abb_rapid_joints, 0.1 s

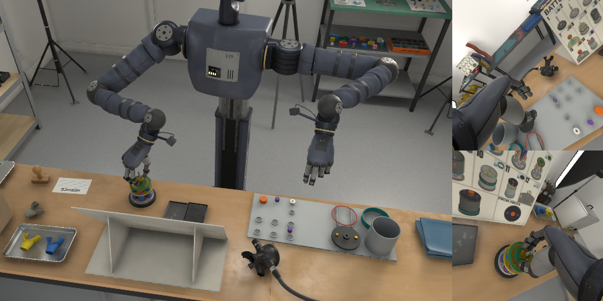R joints 48 43 -67 120 23 -100 90, 491 -189 102, 0 0 -100, 89 -45 0, 27, tips 14 24 124, 25 66 125, 7 67 126, -10 40 59, -22 40 54. L joints 88 93 -88 128 67 -60 41, 440 379 234, 0 0 -100, -100 0 0, 31, tips 15 -24 125, 24 -70 126, 6 -70 125, -10 -40 66, -21 -39 59. Torso joints 829. Base. Camera 1375 335 1112, -73 -18 -66, -26 96 3
T_ROB_R: MoveAbsJ [47.7,43.0,-66.6,120.1,23.1,-99.6,89.7], vmax, fine, tool0;
T_ROB_R: g_MoveTo 26.9;
T_ROB_R: Set_thumb [14.5,24.3,123.9];
T_ROB_R: Set_index [24.5,65.7,125.0];
T_ROB_R: Set_middle [6.5,66.7,125.7];
T_ROB_R: Set_ring [-9.6,39.8,59.4];
T_ROB_R: Set_little [-21.6,40.0,53.9];
T_ROB_L: MoveAbsJ [87.8,93.5,-87.9,128.4,66.6,-60.1,41.0], vmax, fine, tool0;
T_ROB_L: g_MoveTo 30.8;
T_ROB_L: Set_thumb [15.4,-24.1,124.7];
T_ROB_L: Set_index [24.0,-69.8,125.7];
T_ROB_L: Set_middle [6.3,-70.0,125.2];
T_ROB_L: Set_ring [-10.2,-40.0,66.1];
T_ROB_L: Set_little [-21.1,-38.7,59.3];
Set_torso [829.0];
Set_base [0.0,0.0,0.0];

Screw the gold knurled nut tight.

T_ROB_R: MoveAbsJ [47.8,43.0,-66.6,120.1,23.1,-99.6,89.6], vmax, fine, tool0;
T_ROB_R: g_MoveTo 30.5;
T_ROB_R: Set_thumb [14.4,24.0,124.8];
T_ROB_R: Set_index [24.5,69.3,125.2];
T_ROB_R: Set_middle [6.6,69.4,125.5];
T_ROB_R: Set_ring [-9.6,40.3,62.5];
T_ROB_R: Set_little [-20.6,38.5,56.3];
T_ROB_L: g_MoveTo 30.4;
T_ROB_L: Set_middle [6.2,-70.0,125.2];
T_ROB_L: Set_ring [-9.8,-40.7,66.5];
T_ROB_L: Set_little [-20.8,-38.7,59.3];
